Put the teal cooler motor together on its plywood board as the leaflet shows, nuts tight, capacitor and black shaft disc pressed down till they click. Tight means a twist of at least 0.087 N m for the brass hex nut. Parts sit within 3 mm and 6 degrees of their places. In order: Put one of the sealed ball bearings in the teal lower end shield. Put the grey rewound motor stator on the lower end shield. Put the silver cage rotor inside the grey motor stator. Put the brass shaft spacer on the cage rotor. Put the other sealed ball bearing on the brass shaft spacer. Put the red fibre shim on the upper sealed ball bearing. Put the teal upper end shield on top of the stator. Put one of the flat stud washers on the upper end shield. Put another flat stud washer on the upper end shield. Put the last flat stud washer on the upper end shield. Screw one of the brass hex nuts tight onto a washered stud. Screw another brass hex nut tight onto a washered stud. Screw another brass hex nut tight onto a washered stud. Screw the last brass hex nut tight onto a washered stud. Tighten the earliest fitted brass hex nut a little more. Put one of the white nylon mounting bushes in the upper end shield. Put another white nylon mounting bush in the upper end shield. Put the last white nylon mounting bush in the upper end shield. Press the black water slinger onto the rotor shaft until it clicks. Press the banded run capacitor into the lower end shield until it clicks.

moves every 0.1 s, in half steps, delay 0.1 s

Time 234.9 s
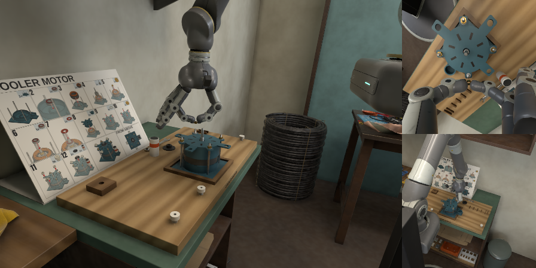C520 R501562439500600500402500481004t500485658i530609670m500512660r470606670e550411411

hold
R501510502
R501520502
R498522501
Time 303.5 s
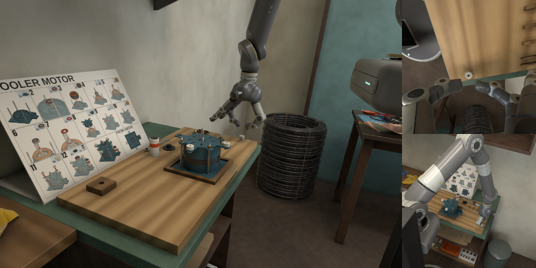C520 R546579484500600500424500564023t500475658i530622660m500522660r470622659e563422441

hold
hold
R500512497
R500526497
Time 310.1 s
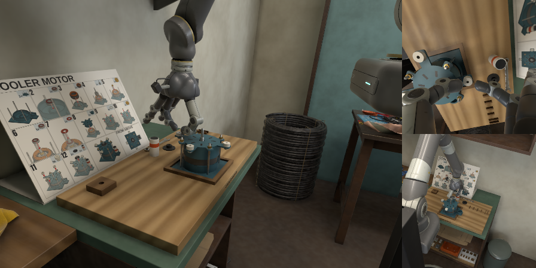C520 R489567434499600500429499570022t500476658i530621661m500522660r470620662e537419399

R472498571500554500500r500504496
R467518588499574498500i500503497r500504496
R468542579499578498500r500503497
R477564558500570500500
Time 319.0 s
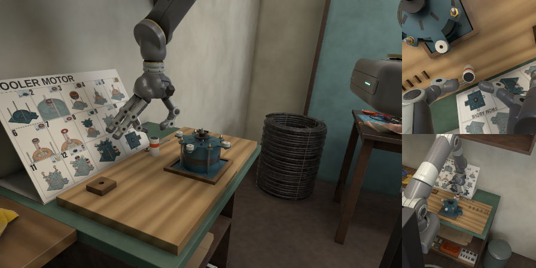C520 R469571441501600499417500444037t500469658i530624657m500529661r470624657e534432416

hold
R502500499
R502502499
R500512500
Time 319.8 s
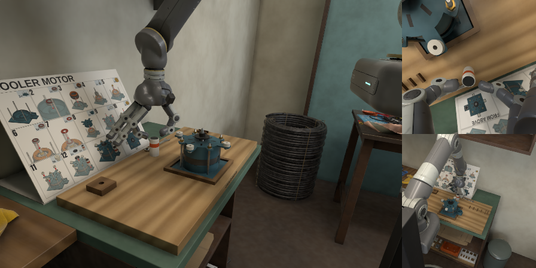C520 R469577441500600500417500444037t500469658i530624657m500529661r470624657e532435417

R502514499
R500506500
R500502500
hold
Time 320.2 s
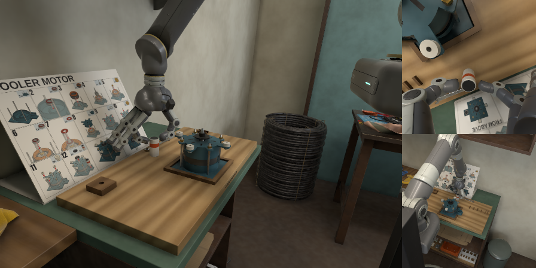C520 R469580441500600500417500444037t500469658i530624657m500529661r470624657e531437417

hold
Rt500505500m500495500
hold
R498500501t500505500m500494500
Rt500503500m500494500
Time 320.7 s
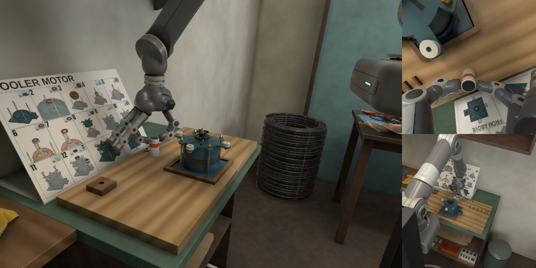C520 R469580441499600500417499444029t500472658i530624657m500525661r470624657e531437417

Rt500498500m500499500
Rt500500499i500499501m500497498r500499501
Rt500502498i500493506m500495497r500493506
Rt500504497m500493496
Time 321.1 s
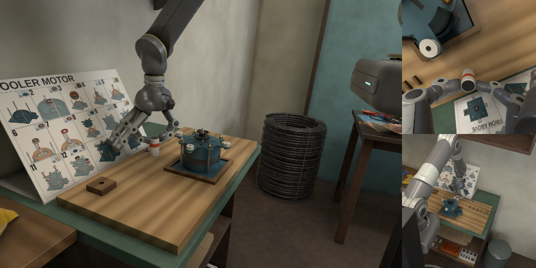C520 R469580441499600500417499444027t500472658i530624657m500523660r470624658e531437417

R500498500t500504498i500492506r500492506
R500490500t500505498i500492506m500493497r500492506
R502480499500502500500i500492506m500493498r500492506
R507460500500508500500i500492505r500492505
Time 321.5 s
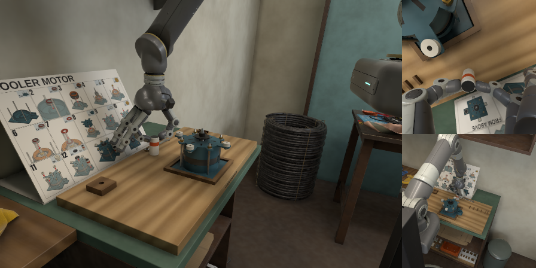C520 R469578441499600500417499444025t500473657i530614665m500522659r470614666e531437417

R518442502500516500500i500492505r500492505e519452479
R540422504500526500500i500492505r500492505e536432474
R564412503499536498500i500492505r500492505
R586418507499546498500i500492505r500492504
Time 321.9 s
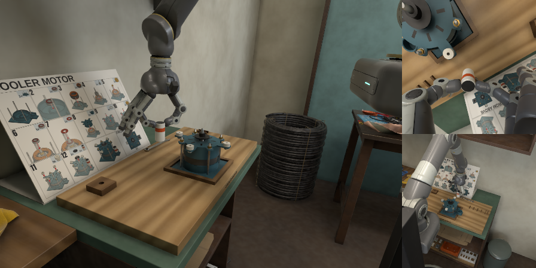C520 R475565441499600500409499458025t500473657i530604672m500522660r470604672e536426414

R600434510499550498500
R609456508499550498500
R612476509499548498500i500499500r500496501
R605504509499542498500
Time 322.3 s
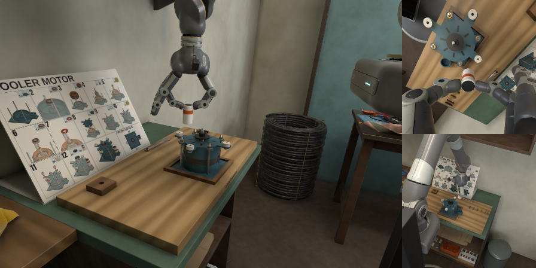C520 R497552443498600500400498494025t500473657i530598676m500522660r470597675e551409409

R588530506499536498500
R560552504499528496500i500498500
R534562503500522497500
R516552501499512498500i500497501
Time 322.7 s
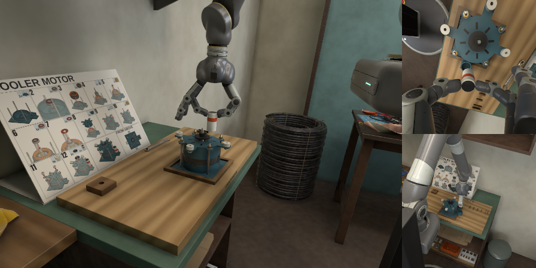C520 R514559444500600500402500519025t500473657i530596676m500522660r470594676e556406410

R506534501500506500500
R501514502
R500504497
hold
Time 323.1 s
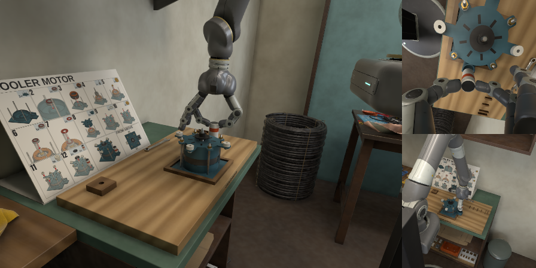C520 R515566444500600500403500524025t500473657i530594676m500522660r470594676e552410413

hold
R498512501t500506498i500503499m500490496r500503499
R497524500502500499500t500511495i500506498m500482490r500506498
R499534498t500517492i500504498m500474484r500504498
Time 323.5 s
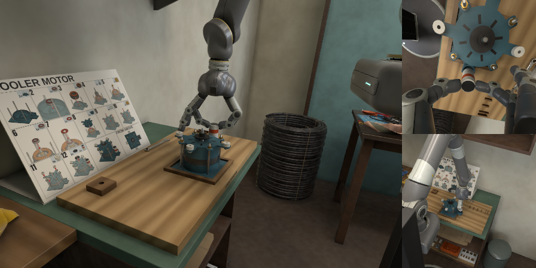C520 R515568444500600500403500524024t500474657i530596676m500521660r470595676e551411413

R500536497i500499500r500501500
R502528499501500502500t500517492m500473485r500497501
R500518500i500497501
R500516500r500497501
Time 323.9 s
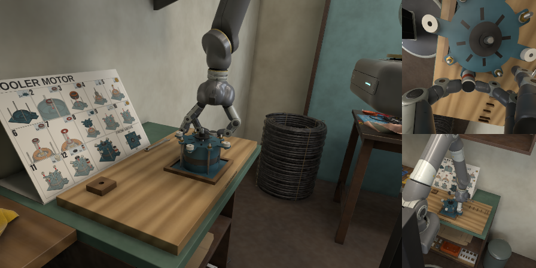C520 R515574444500600501403499523023t500475657i530596675m500521659r470597675e547415415

R500516500
R500518500
R500520500
hold
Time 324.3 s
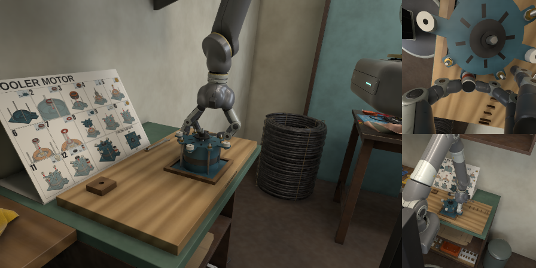C520 R515577444500600501403499524023t500475656i530595676m500521659r470595676e546417416

hold
R500506500
R500502500
R500498500
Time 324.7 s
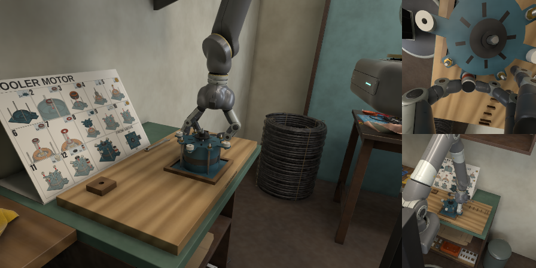C520 R515577444499600501403499524023t500475656i530595676m500521659r470595676e546417416

R499496498
R499496498
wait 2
R500496500t500509496m500485493
Rt500500499m500499500
R500494500t500499500m500501500
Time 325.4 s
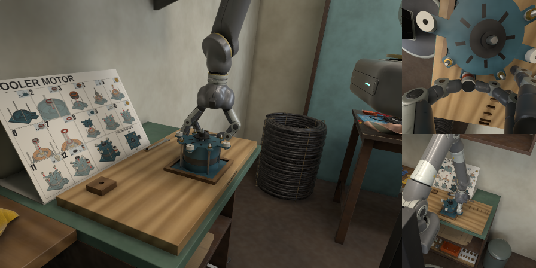C520 R515576444499600501403499523023t500475657i530595676m500521660r470595676e546417416

R500492500t500498499m500502499
R500484500t500497500m500503499
R502472499t500492501i500508496m500508499r500508496
R509444496t500488505i500519490m500516507r500516492
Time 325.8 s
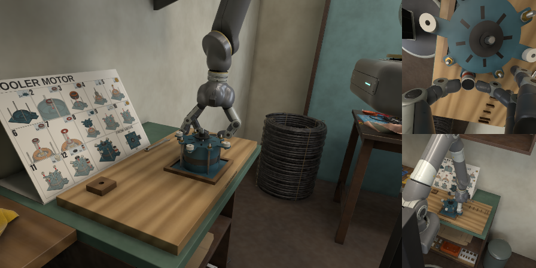C520 R515574444499600501403499523028t500472657i530595676m500523660r470595676e547416415

R517414493499500498500t500486512i500520488m500518513r500522487
R531396485t500489511i500518488m500512511r500519487
R544392479i500512491m500506506r500513490
R551404476497500500500i500508493m500501502r500508494
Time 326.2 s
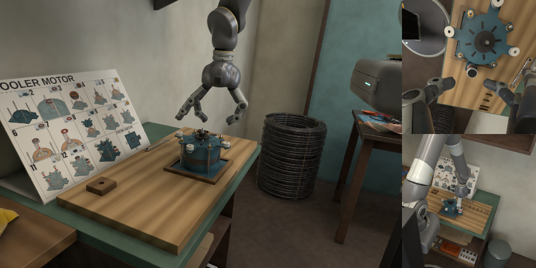C520 R519557442499600501403499524060t500458667i530615664m500542671r470616664e558404408

R553422474496500498500t500499502i500504496r500505496
R540448481i500503498
R526472489t500501499
R513490493t500501499r500502498
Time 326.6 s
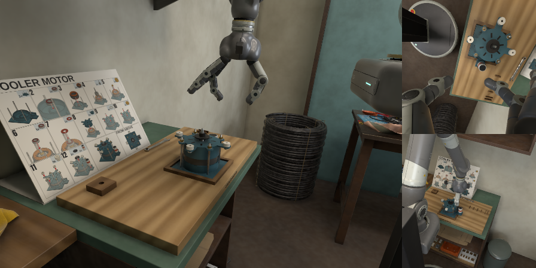C520 R529540437499600500403499523065t500455671i530624657m500543673r470623658e575392398

Rt500500499
R500500500t500499500r500504496
hold
hold
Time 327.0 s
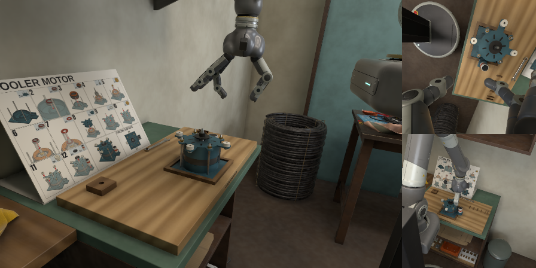C520 R530538436500600500403500523065t500455670i530625657m500543673r470622659e577391397

Rr500504496
hold
hold
hold
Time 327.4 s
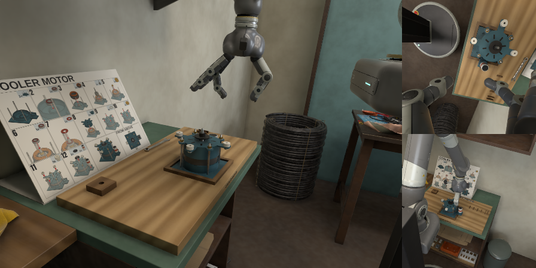C520 R531538436500600500403500523065t500455671i530625657m500543673r470622659e577391397

hold
hold
hold
hold
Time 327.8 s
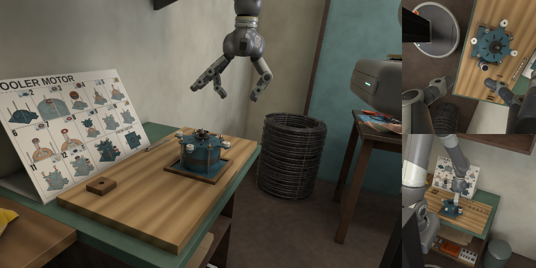C520 R531538436500600500403500523065t500455671i530625657m500543673r470622659e577391397

done
